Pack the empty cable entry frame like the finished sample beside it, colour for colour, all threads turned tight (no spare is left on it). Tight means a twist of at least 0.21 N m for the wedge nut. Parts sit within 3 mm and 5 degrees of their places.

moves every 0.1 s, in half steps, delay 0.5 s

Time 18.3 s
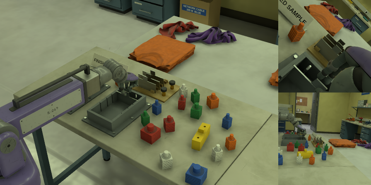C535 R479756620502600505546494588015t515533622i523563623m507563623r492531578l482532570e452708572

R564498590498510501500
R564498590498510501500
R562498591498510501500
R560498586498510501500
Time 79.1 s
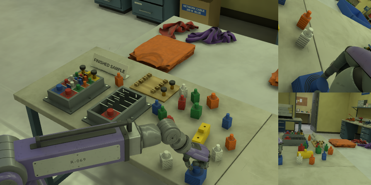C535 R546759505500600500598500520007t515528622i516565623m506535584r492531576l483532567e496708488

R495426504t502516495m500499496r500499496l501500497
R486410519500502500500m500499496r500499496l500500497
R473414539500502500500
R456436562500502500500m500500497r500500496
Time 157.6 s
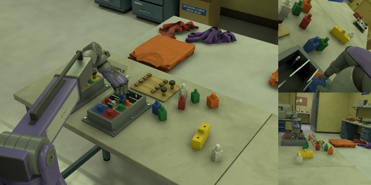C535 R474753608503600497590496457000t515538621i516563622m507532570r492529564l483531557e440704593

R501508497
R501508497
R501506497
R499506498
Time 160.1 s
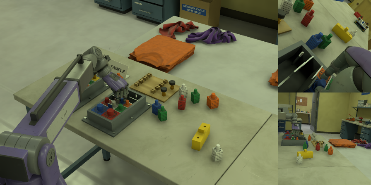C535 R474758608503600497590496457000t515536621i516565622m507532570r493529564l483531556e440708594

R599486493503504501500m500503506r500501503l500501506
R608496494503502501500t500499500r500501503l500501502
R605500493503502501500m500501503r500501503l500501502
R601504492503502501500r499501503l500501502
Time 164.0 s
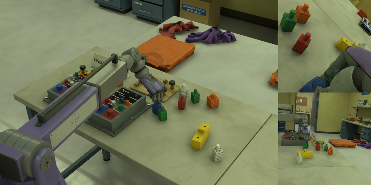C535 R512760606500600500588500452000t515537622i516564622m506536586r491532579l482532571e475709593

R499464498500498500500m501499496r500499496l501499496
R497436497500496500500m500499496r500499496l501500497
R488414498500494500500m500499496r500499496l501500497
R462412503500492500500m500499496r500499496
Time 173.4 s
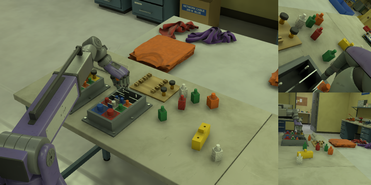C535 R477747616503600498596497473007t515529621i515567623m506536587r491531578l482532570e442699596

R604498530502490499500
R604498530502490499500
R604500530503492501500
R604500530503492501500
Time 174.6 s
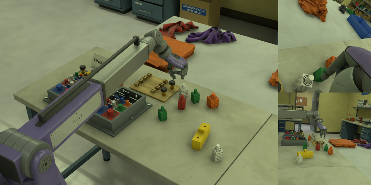C535 R540748635500600499600500492007t515529621i515567623m506536587r491531578l482532570e499699612

hold
R499510498
R498520496
R498526496
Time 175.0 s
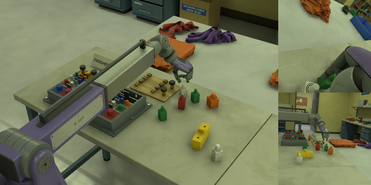C535 R545754637500600500600500494007t515529621i515567623m506536587r491531578l482532570e503704613

R497524499
R497514499
hold
hold
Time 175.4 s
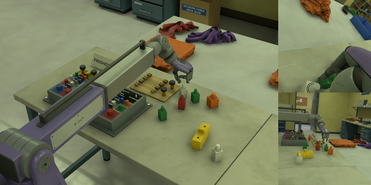C535 R545755637500600500600500494007t515529621i515567623m506536587r491531578l482532570e503704613

hold
hold
Rt500500501i500498500
Rt500504500i500494499
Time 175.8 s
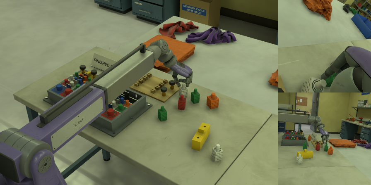C535 R544760637500600500600500494007t515529621i515567623m506536587r491531578l482532570e503709613

Rt500504500
Rt500505500
Rt500504500i500501500
Rt500504500i500501500
Rt500504500i500501500
Rt500504500i500501500
Rt500500499i499504501
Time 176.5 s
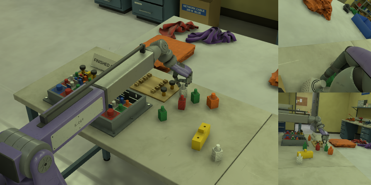C535 R544760637500600500600500494002t515532622i516562622m506536587r491531578l482532570e502709613

Rt501504498i500499500m500499498r500500498l501500499
Rt501507497i501494499m501498496r500499496l501499496
Rt501508498m501498496l502499496
R501494497m501498496r500499496l502499496
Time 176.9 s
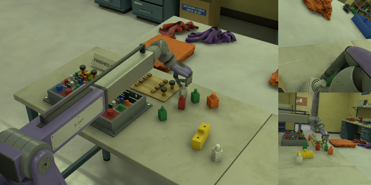C535 R544760637500600500600500494000t515536622i516563622m506536587r491531578l482532570e502709613

R501480497m500498496r500499496l502500496
R499460498500498500500m500498496r500499496l501499496
R499430498500492500500m500498496r500499496l501499496
R497406497500486500500m500499496r500499496l500499496
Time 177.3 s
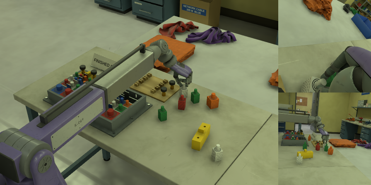C535 R544760637500600500600500494000t515539621i516564622m506535584r491531576l482532568e502709613

R482400492500482500500m500499496r500499496
R460412487501480502500m500499496r500499496l500500497
R428444478500478500500i501494499m500499496r500499496
R403476471500480500500m500499496r500500496
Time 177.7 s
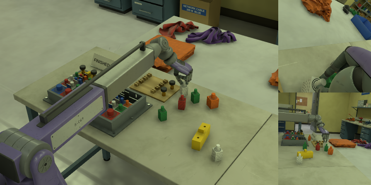C535 R544755637500600500600500495000t515539621i516564622m507534581r492529572l484531563e503706613

R389496468500480500500m500499496l500501499
R387498469501480502500m500499496r500500497
R387498469501480502500
R385496470501480502500m500500497r500501497
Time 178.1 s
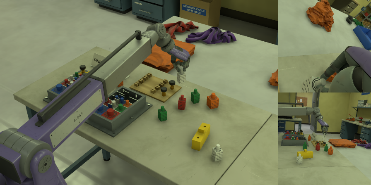C535 R539737635500600500600500508000t515539621i516564622m507533578r492528568l483530559e500690609

R387496467500478500500
R389498468500478500500
R387498469498480501500
R387498469499480503500
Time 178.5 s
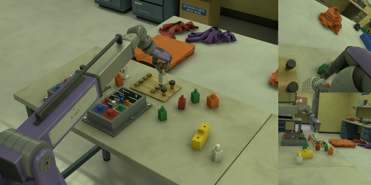C535 R517736630500600500598500522000t515539621i516564623m507532573r492528565l483531557e481688599

R387498469501480502500
R389502468501480502500
R399512471499482503500
R415524477499484503500
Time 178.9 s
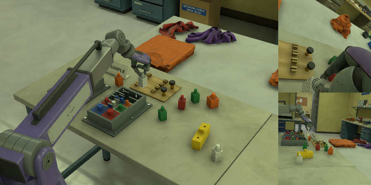C535 R494736624501600500593499536000t515539621i516564623m507532571r492529564l483531556e462688588

R448534485
R480536493t501507498m500501499
R499524498
hold
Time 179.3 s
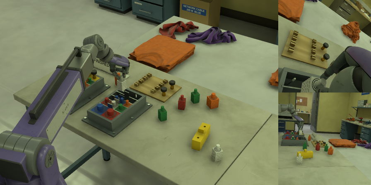C535 R471736618501600501587499549000t515539621i516564623m507532571r492529564l483531556e443689578

hold
hold
R501498497500502500500
R501498497502508499500
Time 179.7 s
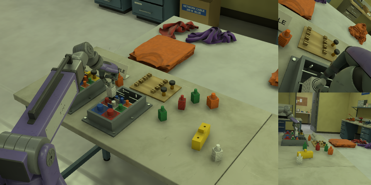C535 R461743616500600500584500554000t515540621i516564623m507532570r492529564l483531556e434694573

R501500497502510499500
R501502497
R501504497
R501506497
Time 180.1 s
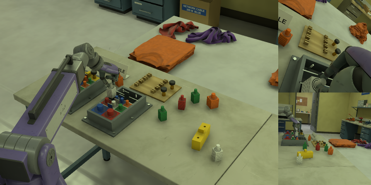C535 R461743616500600500584500554000t515540621i516565623m507533570r492529564l483531556e435695573

R501508497
R501510497
R499510498
R499510498t502507497i500493499
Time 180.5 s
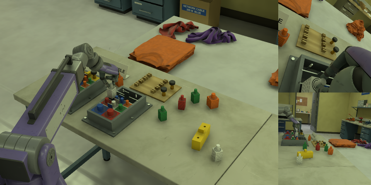C535 R462744616500600501587500550000t515540621i516565623m507533570r492529564l483531556e434696574

R499510498
R501508497
R501508497t501508497i501491498
R502510499
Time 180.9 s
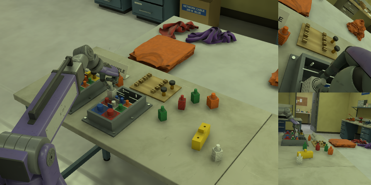C535 R462746616500600501587500550000t515540621i516565623m507533570r492529564l483531556e434697574

R500510500
R499510498
R501510497
R501510497
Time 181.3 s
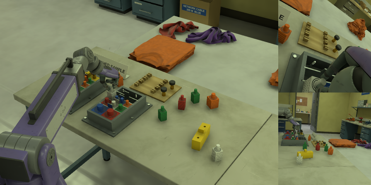C535 R462748616500600501587500550000t516540621i515564622m507533570r492529564l483531556e434699574

R501508497
R499508498
R499508498
R499510498
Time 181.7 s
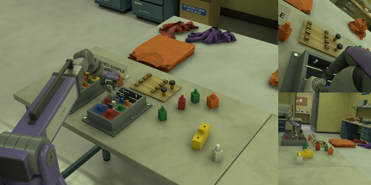C535 R462751616500600501587500550000t516540621i515564622m507533570r492529564l483531556e434701574

R501510497
R501510497
R501510497
R499510498
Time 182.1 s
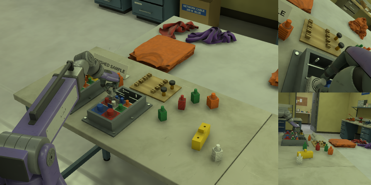C535 R462753616500600501587500550000t516540621i515564622m507533570r492529564l483531556e434703574

R499510498
R501508497
R501506497
hold
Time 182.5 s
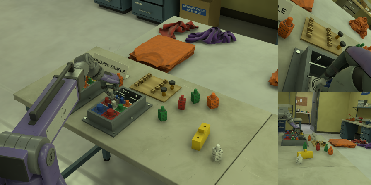C535 R462756616500600501587500550000t516540621i515564622m507533570r492529564l483531556e434705574

R501498497
hold
Rt500509497
hold
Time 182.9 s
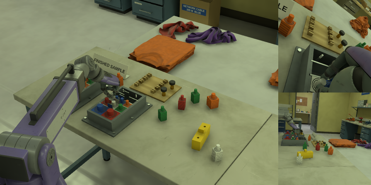C535 R462758616500600501587500550000t516540621i515564622m507533570r492529564l483531556e434707574

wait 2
Ri501492499
Rt500504499i500496500r500500499
Rt500499500i500499500r500500499l500500499
Ri500501500r499500500l499500500
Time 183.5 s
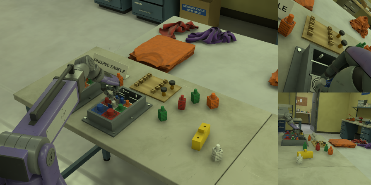C535 R462758616500600501587500550000t516540621i515564622m507533570r492529564l483531556e434707574

Rt500499500r499500500l500500501
Ri500501500r500500501l500500501
Rt500499500i500502500r501500500l501500500
Rt500497500i500503500
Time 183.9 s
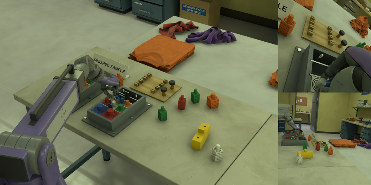C535 R462758616500600501587500550000t515540621i515564623m507533570r492529564l483531556e434707574

hold
Rt500497500m500500503r500500503l500500502
Rt500494500m500500506r499499505l500500508
Rt500493500m500502511r499501509l500500510
Rm500501506r499501504l500500506
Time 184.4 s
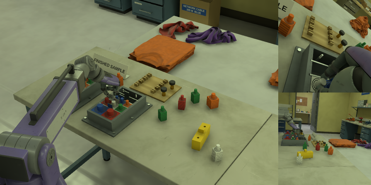C535 R462758616500600501587500550000t515538622i515566623m507533570r492529565l482531556e434707574

Ri500499500m500501503r500501503l500500505
Rm500501503r500501503l500500504
Ri500498500l500500504
R500496500r500501503l500501502
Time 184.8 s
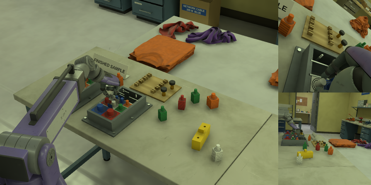C535 R462758616500600501587500550002t515534622i515568623m507533573r492529567l483531558e434707574

R500482500m499501503r499501502l500501502
R505466496500498500500m499502505r499501502l500501502
R525454487500494500500m500501504l500501502
R552456478500488500500l500501502
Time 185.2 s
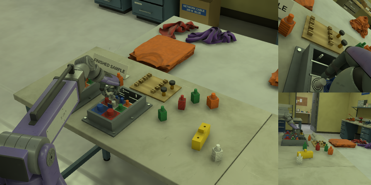C535 R462758616500600501587500550008t515528622i516568623m507534580r492530575l482531567e434707574

R578470469500482500500m500500501
R593488463500480500500
R602498459500480500500
R602500459500480500500
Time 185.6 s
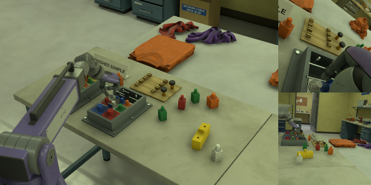C535 R462754616500600501586500550008t515528622i516567623m506536585r491531578l482532569e434705574

R602498459500478500500
R602498459500478500500
R600498460499480498500
R600500460499480498500
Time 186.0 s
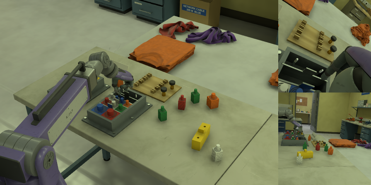C535 R478749610500600500579500561008t515528622i516566623m506536587r491531578l482532570e447700567

R595504462499480498500
R582510468502484499500
R550520479
R521526489500496500500
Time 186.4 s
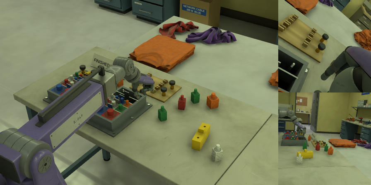C535 R499749602499600500569501572008t515528622i516566623m506536587r491531578l482532570e467700559

R504518494
R501506497499500498500
hold
hold
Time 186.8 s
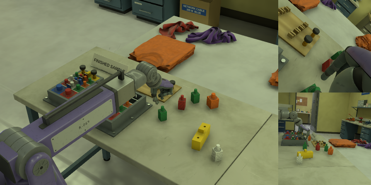C535 R517751595499600500560500580008t515528622i516566623m506536587r491531578l482532570e485701552

hold
R498508496
R497520497
R497526497
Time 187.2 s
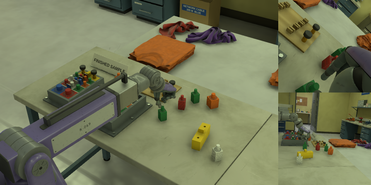C535 R519754594500600500559500581008t515528622i516566623m506536587r491531578l482532570e488704551

R498524496
R501514497
hold
hold
hold
